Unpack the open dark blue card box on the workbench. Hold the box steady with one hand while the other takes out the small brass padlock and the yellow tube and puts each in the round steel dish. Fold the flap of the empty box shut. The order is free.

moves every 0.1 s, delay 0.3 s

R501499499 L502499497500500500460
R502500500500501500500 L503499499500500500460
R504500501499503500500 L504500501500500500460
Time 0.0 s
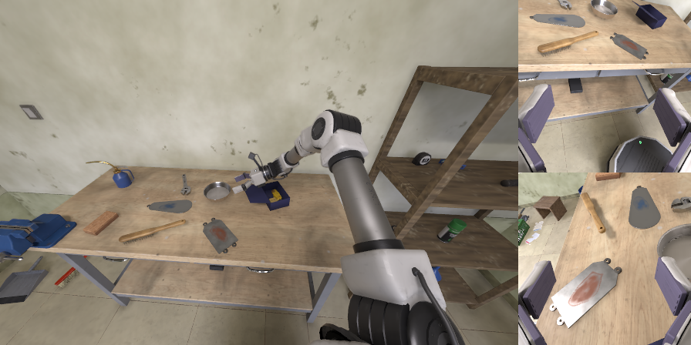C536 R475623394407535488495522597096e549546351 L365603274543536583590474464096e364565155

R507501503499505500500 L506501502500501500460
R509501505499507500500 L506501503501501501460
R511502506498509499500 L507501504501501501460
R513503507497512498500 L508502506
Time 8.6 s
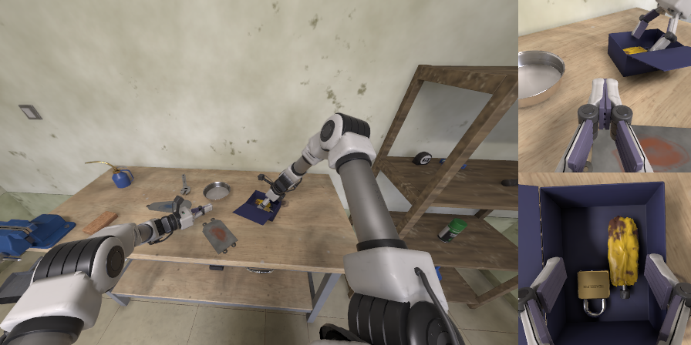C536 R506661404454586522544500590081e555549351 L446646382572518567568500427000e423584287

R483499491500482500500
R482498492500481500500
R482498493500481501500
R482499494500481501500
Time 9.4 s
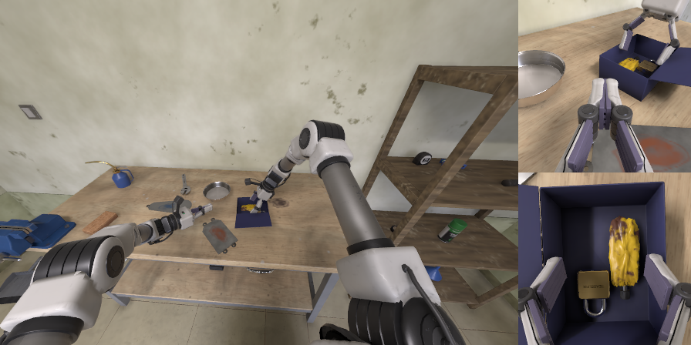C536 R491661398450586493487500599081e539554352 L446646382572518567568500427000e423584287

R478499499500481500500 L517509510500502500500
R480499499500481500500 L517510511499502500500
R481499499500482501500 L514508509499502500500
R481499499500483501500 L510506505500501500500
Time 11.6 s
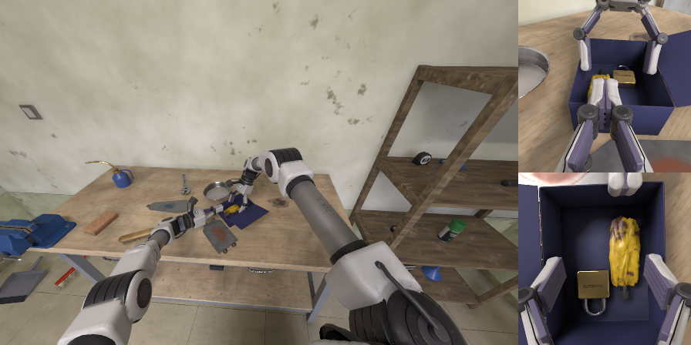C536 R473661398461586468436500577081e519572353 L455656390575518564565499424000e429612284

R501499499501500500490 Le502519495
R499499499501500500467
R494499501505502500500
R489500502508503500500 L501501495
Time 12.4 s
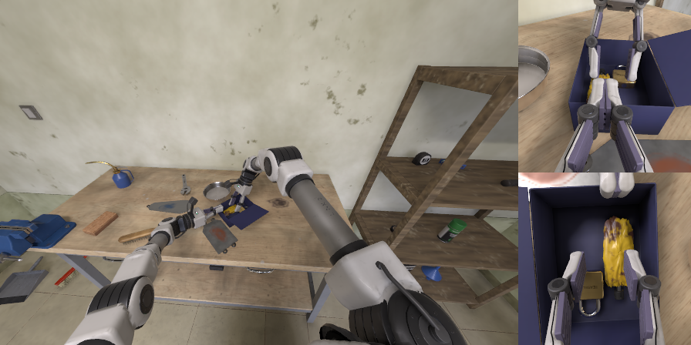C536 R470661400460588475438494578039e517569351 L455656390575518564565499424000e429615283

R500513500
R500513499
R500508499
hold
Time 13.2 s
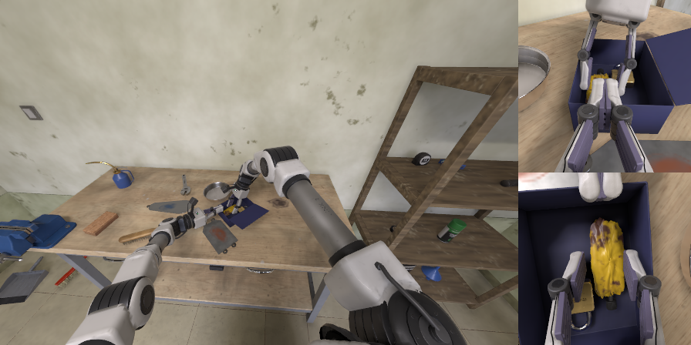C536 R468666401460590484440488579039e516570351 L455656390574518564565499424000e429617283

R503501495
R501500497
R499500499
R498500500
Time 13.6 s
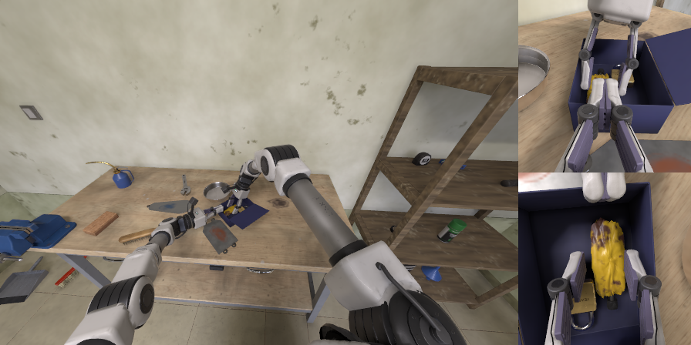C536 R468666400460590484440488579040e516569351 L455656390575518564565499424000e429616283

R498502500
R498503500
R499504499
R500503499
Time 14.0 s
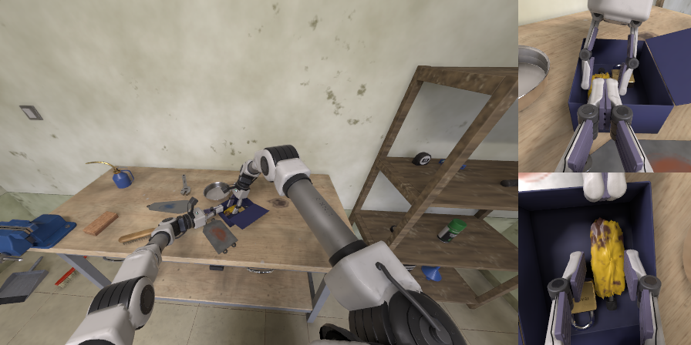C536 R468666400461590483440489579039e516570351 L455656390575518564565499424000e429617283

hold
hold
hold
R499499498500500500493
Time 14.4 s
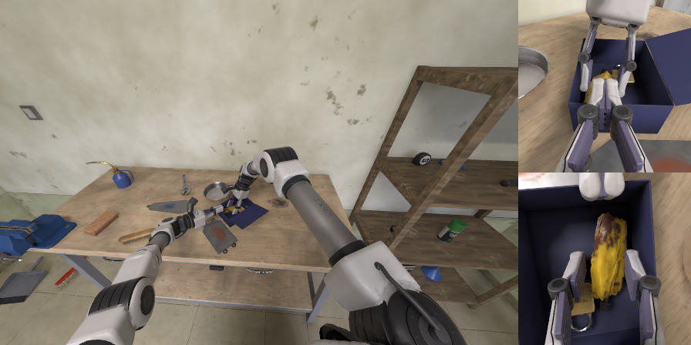C536 R468667401461590483440489579039e515571351 L455656390575518564565499424000e429617283

hold
R500499499
hold
R500499499499500500495
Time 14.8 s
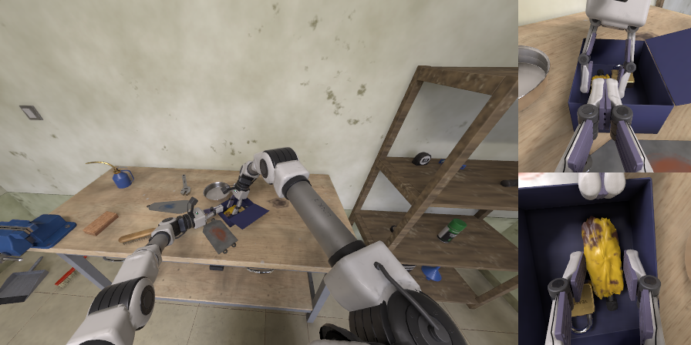C536 R468667401461590483440489579036e515571351 L455656390575518564565499424000e429617283

hold
R500499498500500500500
hold
hold
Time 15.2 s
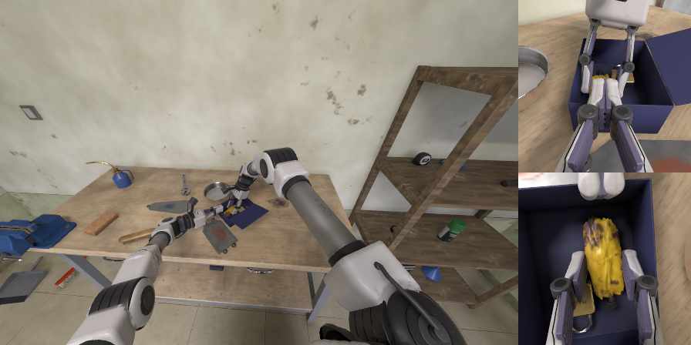C536 R468667401461590482440490580035e515572351 L455656390575518564565499424000e429617283

hold
R502485497
R503469495
R503454495
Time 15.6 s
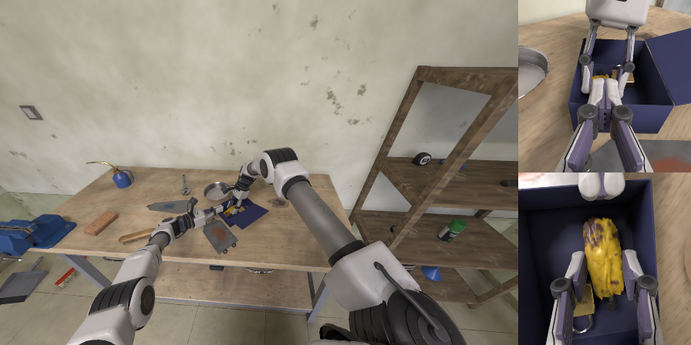C536 R468667401461590482440490579035e515571351 L455656390575518564565499424000e429617283

R501449496500501500500
R494459503499507500500
R485473510499514501500
R477488517499518502500
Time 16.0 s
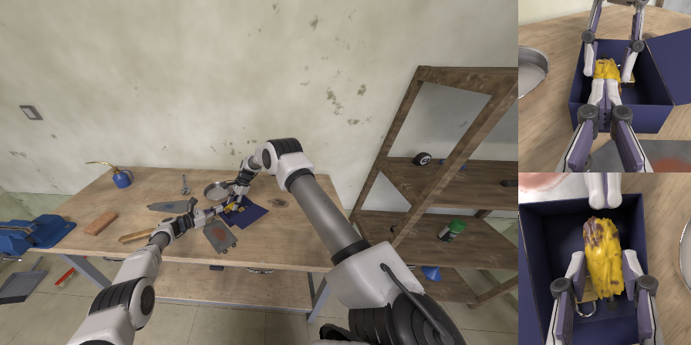C536 R469654399460590483441489580035e518557349 L455656390575518564565499424000e429617283

R473496521500519503500
R474500521500519503500
R477501519501520503500
R478503518501520503500
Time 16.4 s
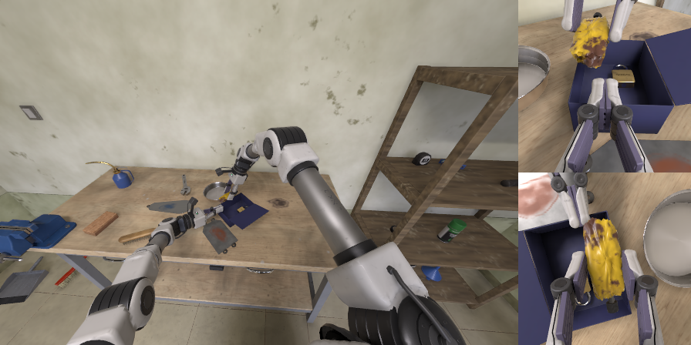C536 R462644405456589490458490590035e515557348 L455656390575518564565499424000e429617283

R478505518500520502500
R478505518500520502500
R480506517501520502500
R481508515501520503500
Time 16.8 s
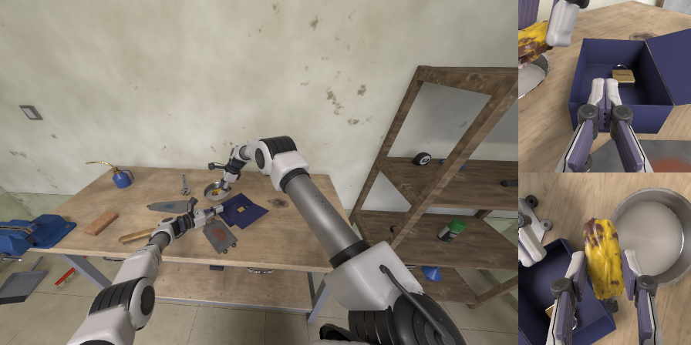C536 R453645413452588502485489598035e510565348 L455656390575518564565499424000e429617283

R483511514501519503500
R488514510500516502500
R493514505500512501500
R497509501501507501500
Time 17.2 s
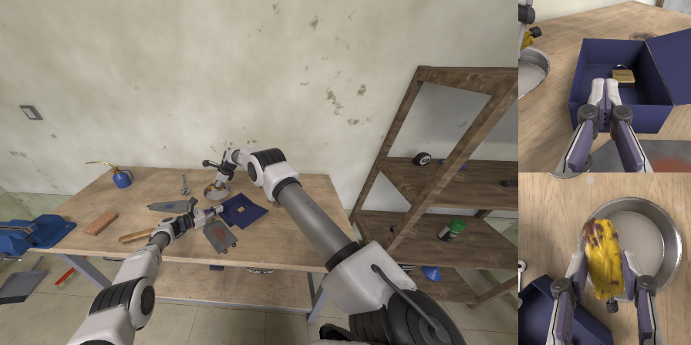C536 R444648421452586515513490599035e506574347 L455656390575518564565499424000e429617283

hold
hold
hold
hold
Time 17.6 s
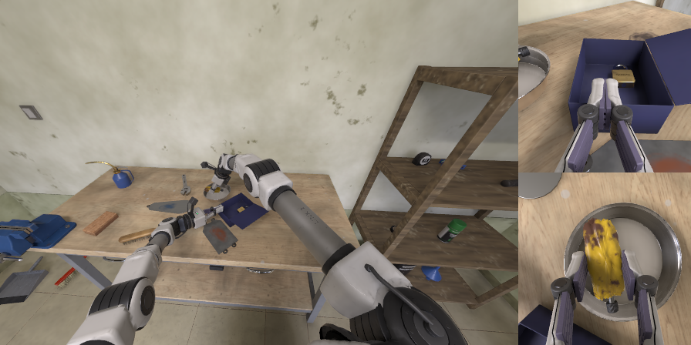C536 R442653423454586522527490596035e504579346 L455656390575518564565499424000e429617283

hold
R501499497
hold
R501499497
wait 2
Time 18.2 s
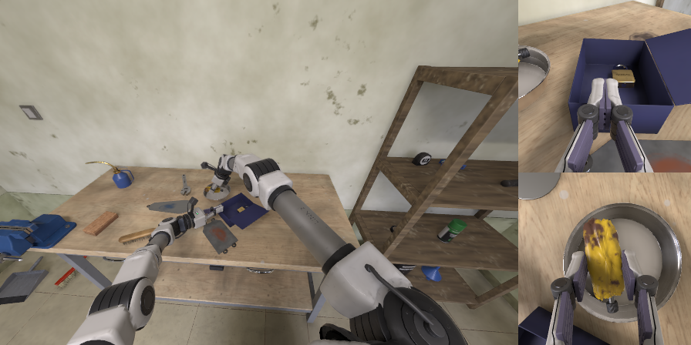C536 R442653423454586522527490596035e504578346 L455656390575518564565499424000e429617283

R502509498500497500500
R503519498500494500500
R503521498
R502516498500498501500
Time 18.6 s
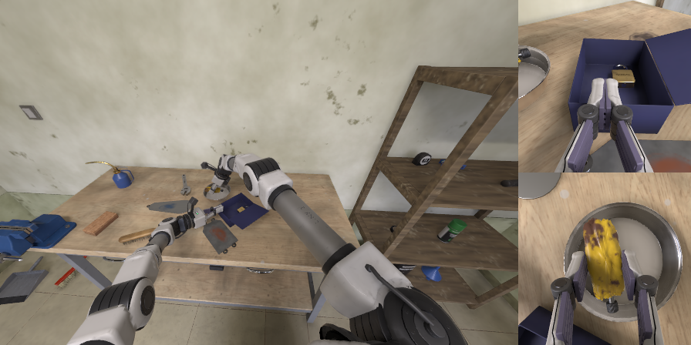C536 R442653423453586522527490596035e504579347 L455656390575518564565499424000e429617283

R501513498
R501513497
R501508497
R501502497501500500500
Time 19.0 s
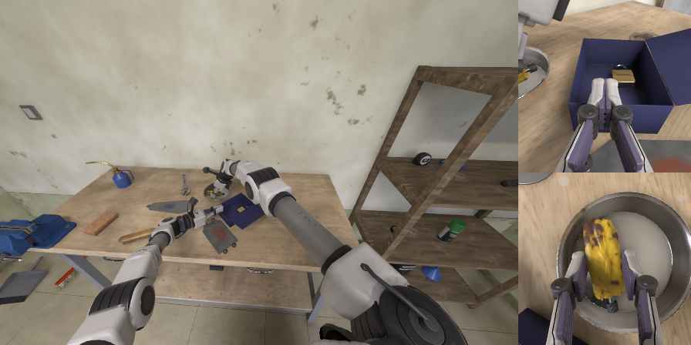C536 R443662423452586519521490597035e505589347 L455656390575518564565499424000e429617283

hold
hold
R501499496500500500510
R501499496500500500506
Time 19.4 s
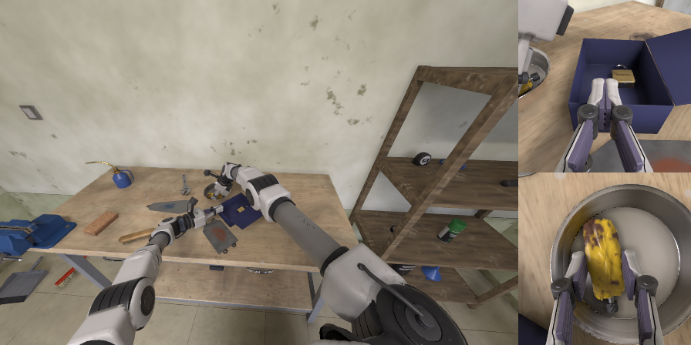C536 R442665424452585520521489597035e505592347 L455656390575518564565499424000e429617283

hold
hold
hold
hold
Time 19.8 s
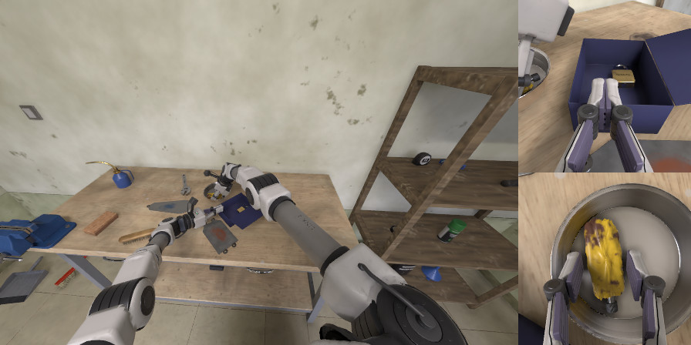C536 R443665423452585520521489597041e505591347 L455656390575518564565499424000e429617283

hold
R501484497500500500503
R503470496
R509464492499497500500
R516470487498494499500
R520478486497488499500
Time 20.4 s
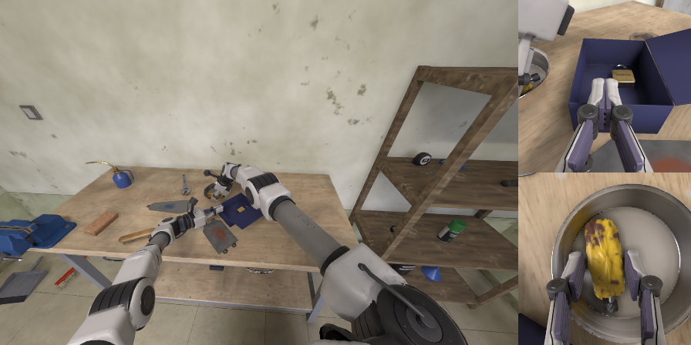C536 R443663423452585520521490597042e505589347 L455656390575518564565499424000e429617282

R520487485496484499500
R522493484496481500500
R524494483496480500500
R526495482495480499500
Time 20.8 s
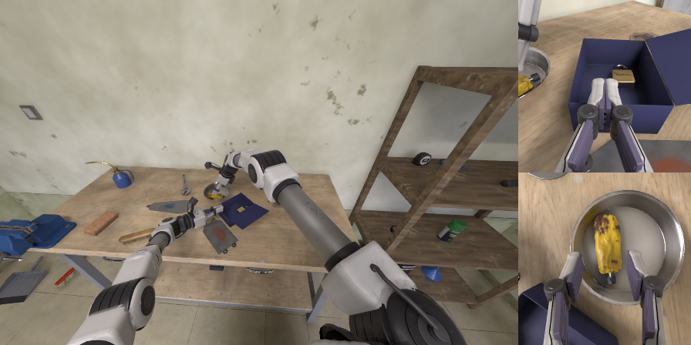C536 R449650419450586512510492599044e510570349 L455656390575518564565499424000e429617283

R528497481495481499500
R528497481495481499500
R527497482495480499500
R526498482495480499500
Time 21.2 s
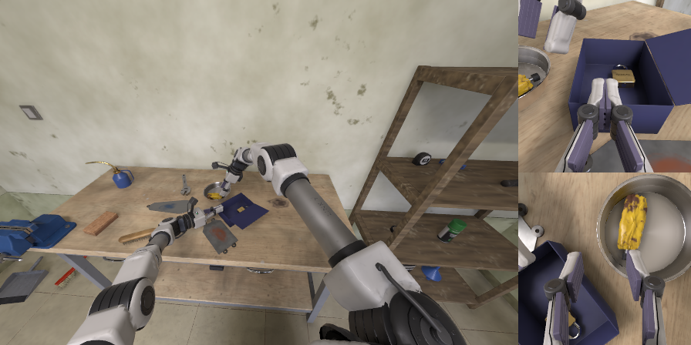C536 R459648413450586493483498598044e516567351 L455656390575518564565499424000e429617283

R524499483495481499500
R523500484495481499500
R521503485495481499500
R517507488496484499500
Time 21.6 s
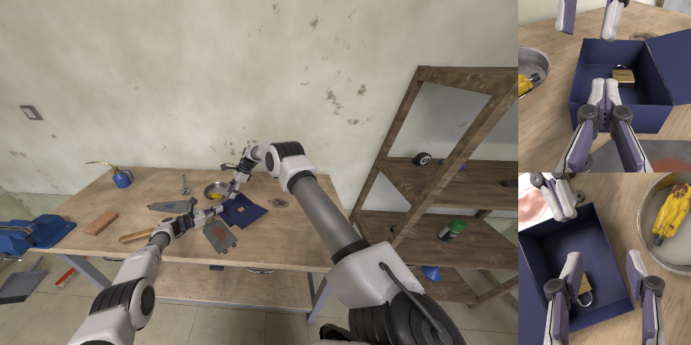C536 R468647407454586477460503592044e520567352 L455656390575518564565499424000e429617283

R512511491497488499500
R506508494498493500500
hold
hold
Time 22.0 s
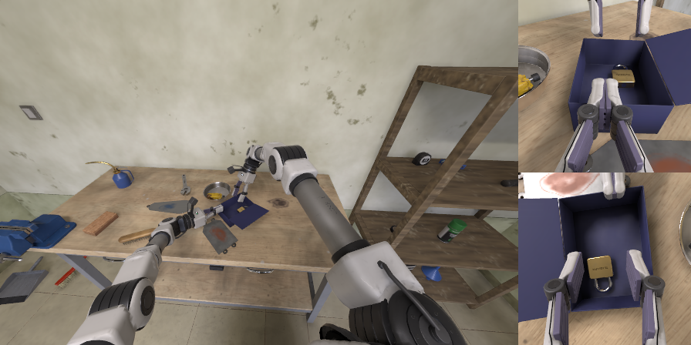C536 R477649401463584460437509577044e522573354 L455656390575518564565499424000e429617282

R500499498
hold
hold
hold
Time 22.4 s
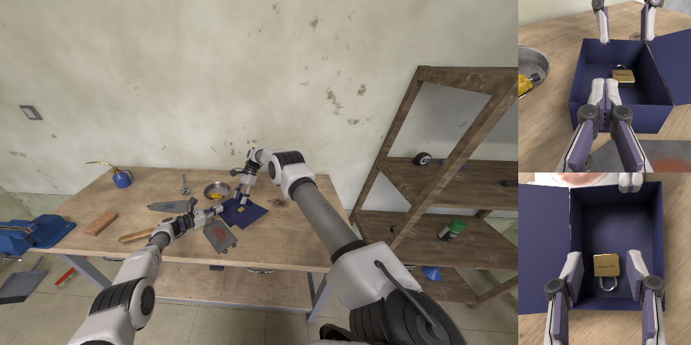C536 R478650401465583458434510574044e521575354 L455656390575518564565499424000e429617282

hold
R499499498
hold
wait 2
R501511497501498500500
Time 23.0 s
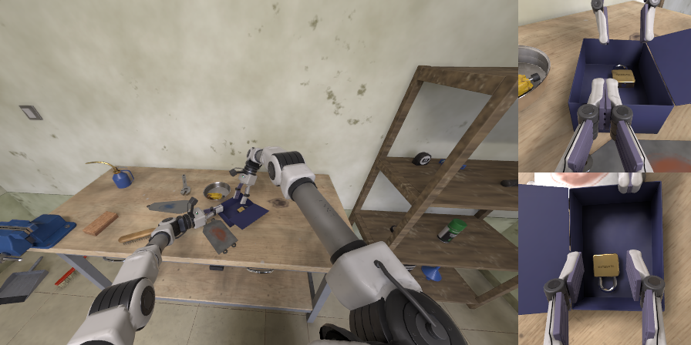C536 R478650401465583458434510574044e521576354 L455656390575518564565499424000e429617282

R502524496501497500500
R502529495501497500500
R502526495501497501500
R502520496
R501514497500499500500
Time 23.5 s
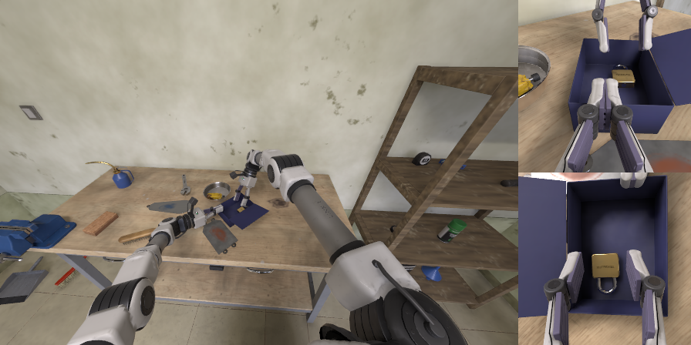C536 R478655400466584457432509573044e521580354 L455656390575518564565499424000e429617283

R500510498
R500509497
R501505497
hold
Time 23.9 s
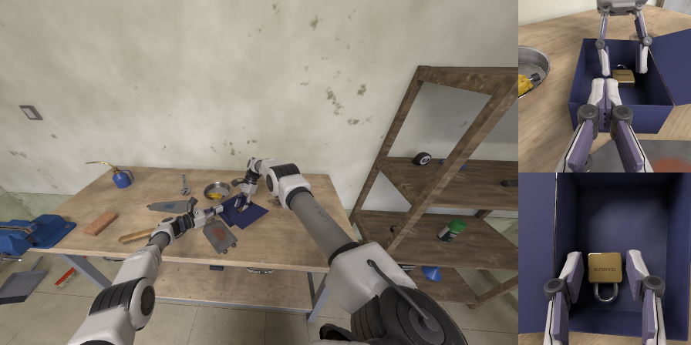C536 R479665400467584457430509571044e520589354 L455656390575518564565499424000e429617282

hold
hold
hold
hold
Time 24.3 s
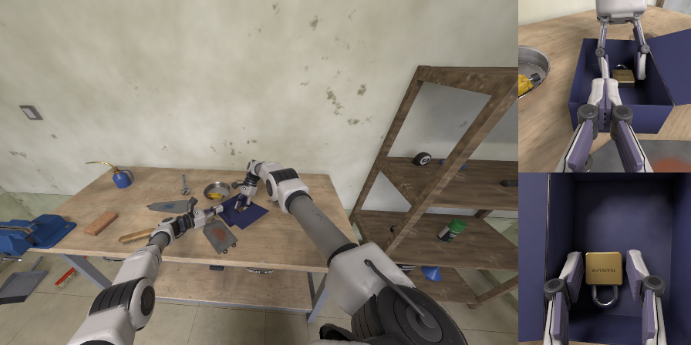C536 R479667400467584457430509571044e520591354 L455656390575518564565499424000e429617282

hold
hold
R501499497500500500485
hold
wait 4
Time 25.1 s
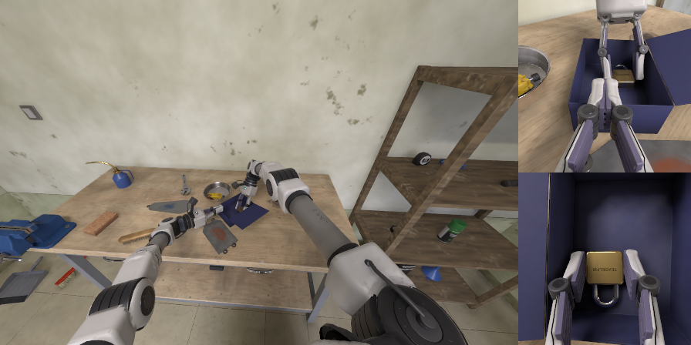C536 R479667400467584457430509571038e520591354 L455656390575518564565499424000e429617282

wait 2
R499485497
R498469498
R496455501
R494453503500500500500
R491464505500503503500
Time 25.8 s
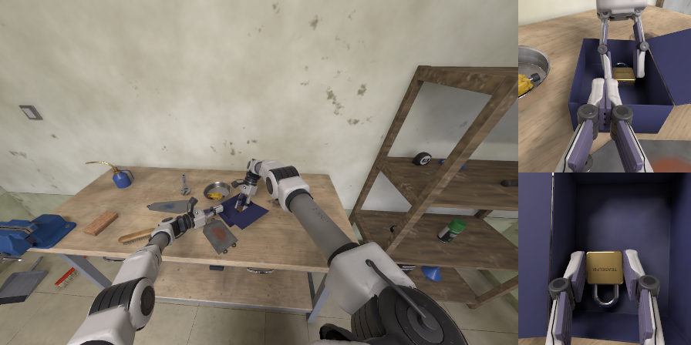C536 R478661400466584457430508571038e520585354 L455656390575518564565499424000e429617282

R490479506499505506500
R491492506497509510500
R492495505497512512500
R493496503498514513500
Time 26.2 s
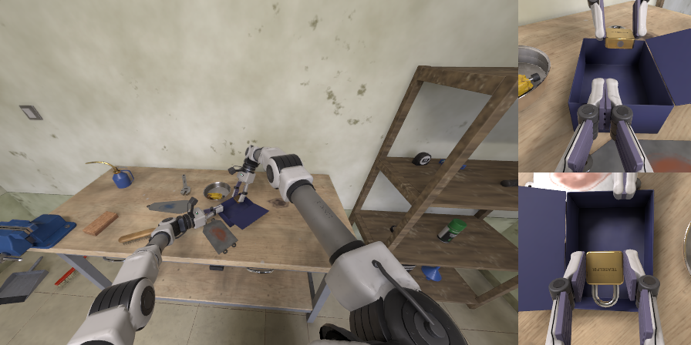C536 R475647403462582458432506573038e521579354 L455656390575518564565499424000e429617283

R493496504498515513500
R492497505498516512500
R491497506498516511500
R491497506498516510500
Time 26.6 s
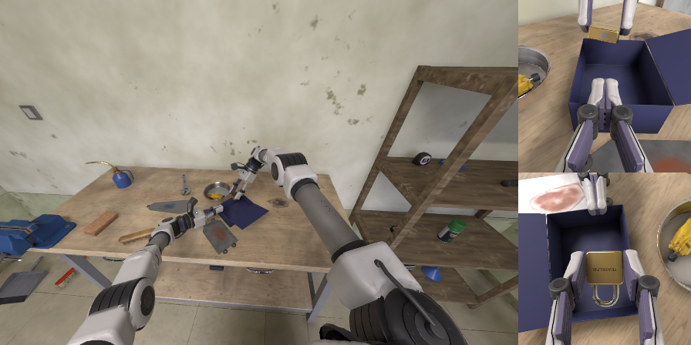C536 R472646406441572464446498584038e525576355 L455656390575518564565499424000e429617282

R490497507499517509500
R489498508499518508500
R489498509499518507500
R489498510498518506500
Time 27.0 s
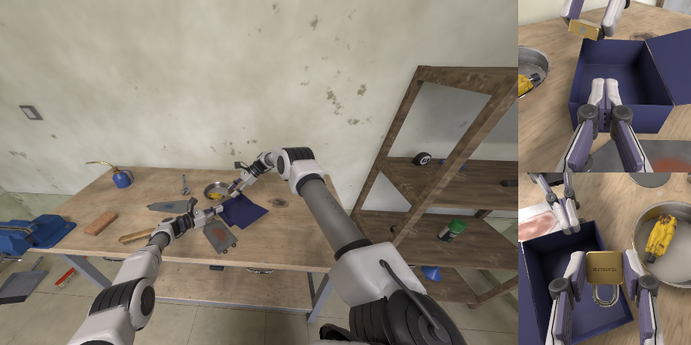C536 R468645409424561478468495595038e529571355 L455656390575518564565499424000e429617282

R489498511499518505500
R488499511499519503500
R487499511499519502500
R487499511499520501500
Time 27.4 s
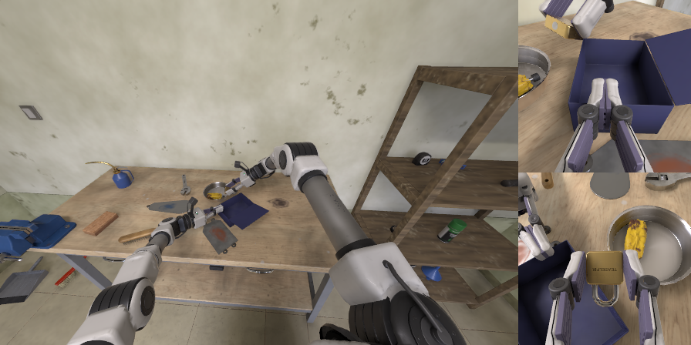C536 R463645414416554497494495600038e529568355 L455656390575518564565499424000e429617282

R487499512500519500500
R487499512500519498500
R487499512500519497500
R487499512500519497500
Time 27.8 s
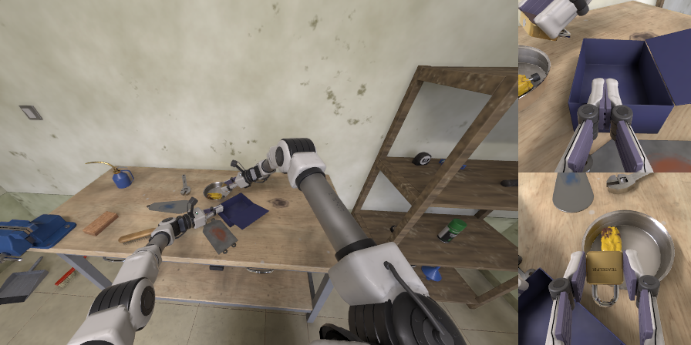C536 R458645419417552520521496598038e525564353 L455656390575518564565499424000e429617282

R486499512500519496500
R486499513500519496500
R486498513501519496500
R486499512500519496500
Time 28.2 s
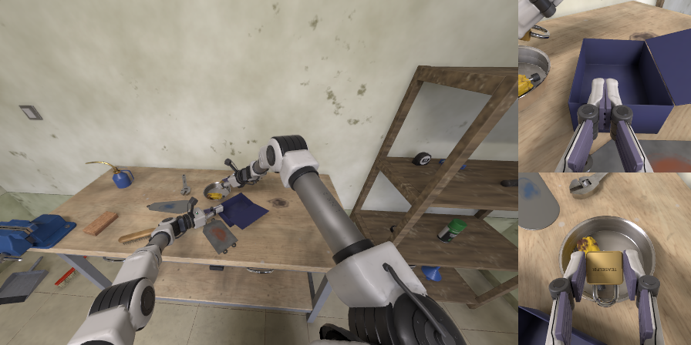C536 R454645424426555538543496590038e520561351 L455656390575518564565499424000e429617282

R487499511499519497500
R488500511498519498500
R489500509497519498500
R492500507498516499500
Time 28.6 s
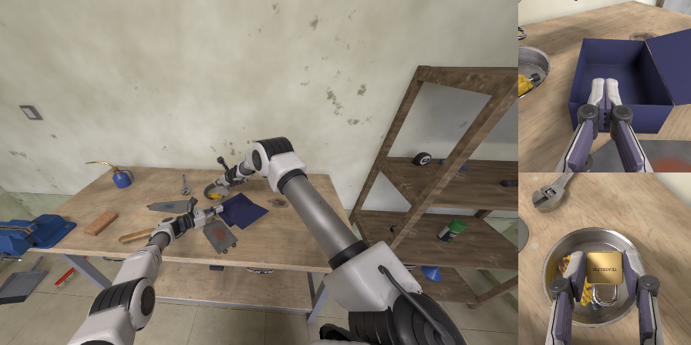C536 R448645430442560555566494575038e510562347 L455656390575518564565499424000e429617282

R494500503498512500500
R495501501497509501500
R494501502496509502500
R492505505495512504500
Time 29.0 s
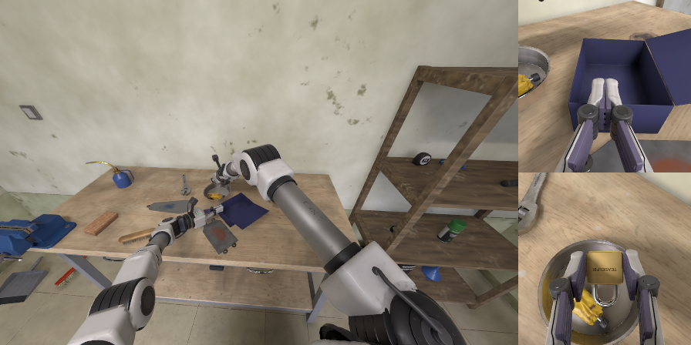C536 R445646435458564565582495557038e503566344 L455656390575518564565499424000e429617283

R490509507494513505500
R493510505494511505500
R497508500495508504500
R500504498497504502500
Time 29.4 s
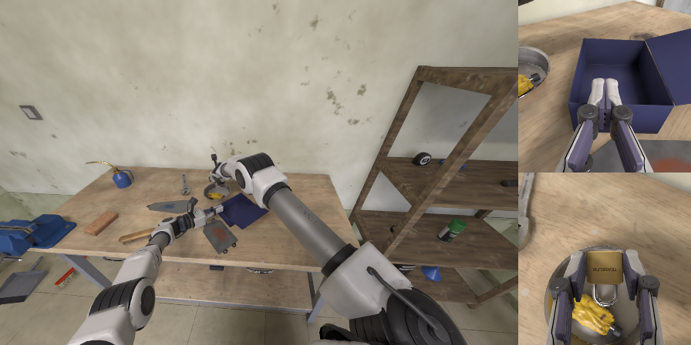C536 R441649438467567566591503542038e498576343 L455656390575518564565499424000e429617283

hold
hold
hold
R501508497
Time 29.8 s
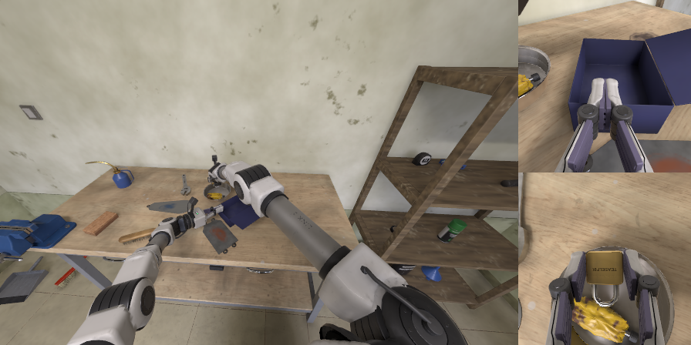C536 R440651439469569565593508535038e498581343 L455656390575518564565499424000e429617282

R501516497
R501519498
R501515498
R501513497
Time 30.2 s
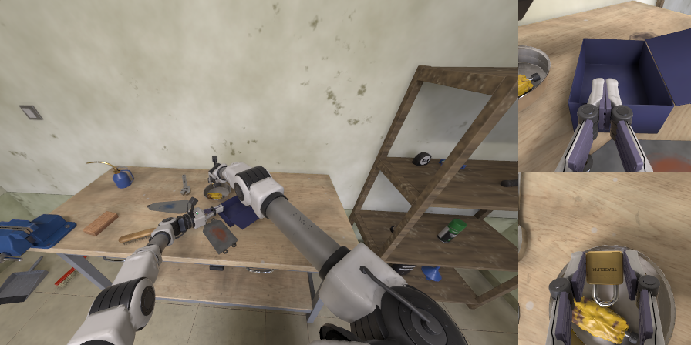C536 R440655439469570565593508535038e498585343 L455656390575518564565499424000e429617283

R501512497
R501511497
R501511496
hold
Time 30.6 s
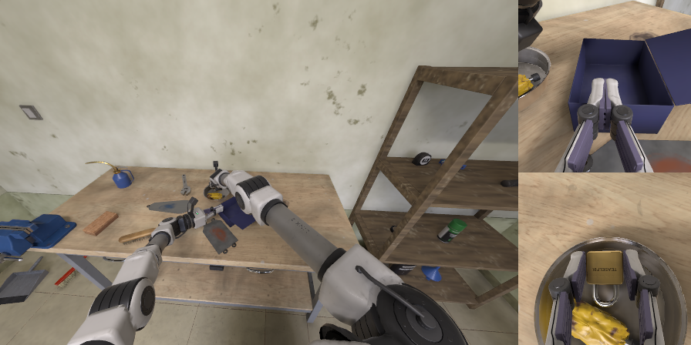C536 R440661439469569565593508535038e498593342 L455656390575518564565499424000e429617282

R502502496
hold
hold
R502502496500500500510
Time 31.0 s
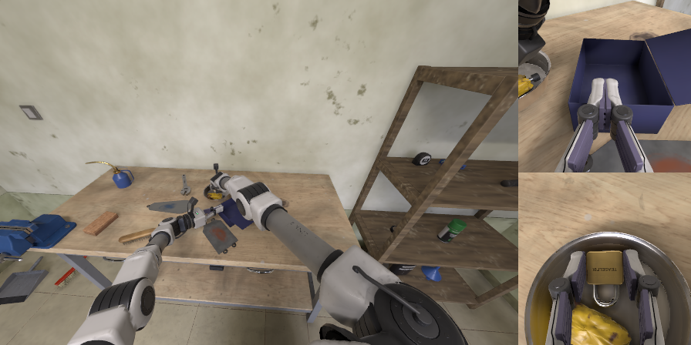C536 R440664439469569565593509535038e498597342 L455656390575518564565499424000e429617283

R502502496500500500506
R501500497
hold
hold
hold
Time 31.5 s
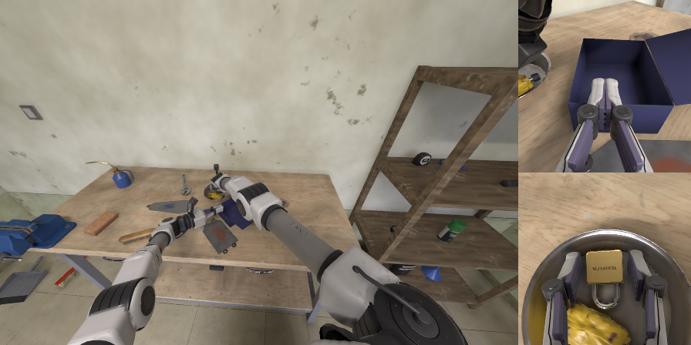C536 R440665439469569565593509535044e498598342 L455656390575518564565499424000e429617283

hold
hold
R502498496
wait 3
R502483496
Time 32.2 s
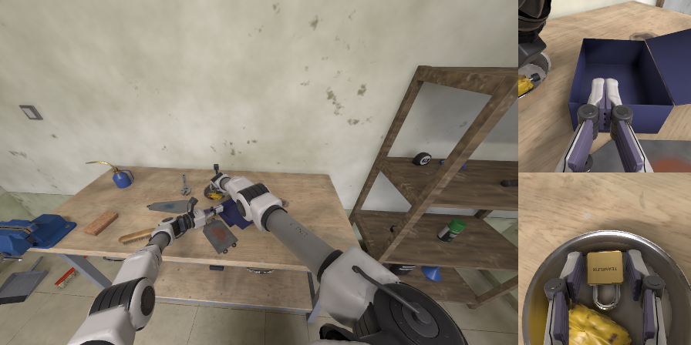C536 R440664439469569565593509535044e498597342 L455656390575518564565499424000e429617283

R503469495
R508461490501500498500
R515467482500500495500
R521472474500498489500
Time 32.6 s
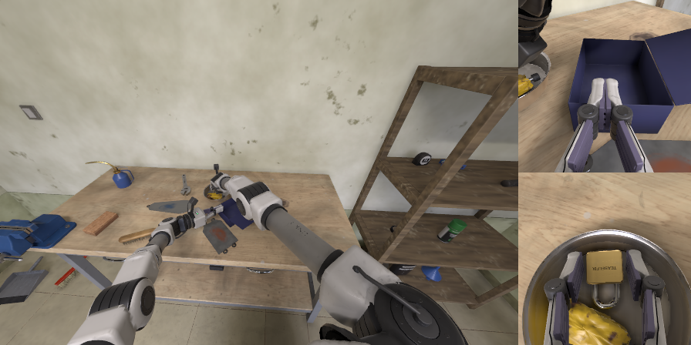C536 R440660439469569565593509535044e498588343 L455656390575518564565499424000e429617282

R526479469499497483500
R529485465499496481500
R532488463499496480500
R534488461500495480500
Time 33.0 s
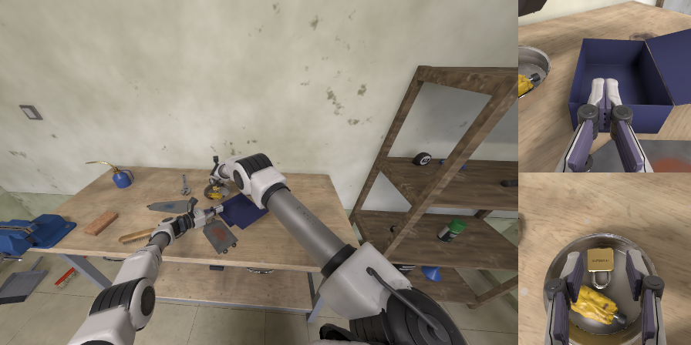C536 R447648432475572565593499537044e498563340 L455656390575518564565499424000e429617282

R535488461502494481500
R536488461503493481500
R536488461503492482500
R535488460503491483500
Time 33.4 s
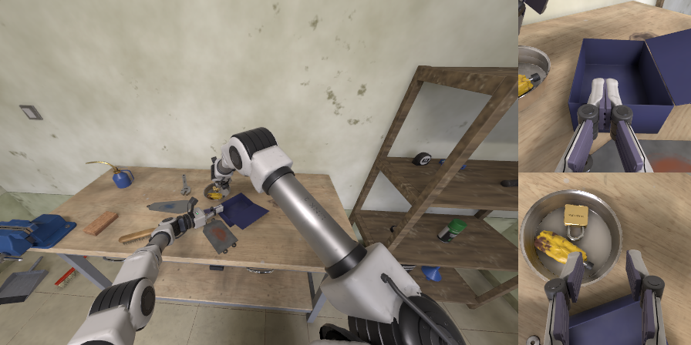C536 R459642418490576564586475543044e499546333 L455656390575518564565499424000e429617282

R535489461503490484500
R535490462503489486500
R533492463503488489500
R532494463501488494500
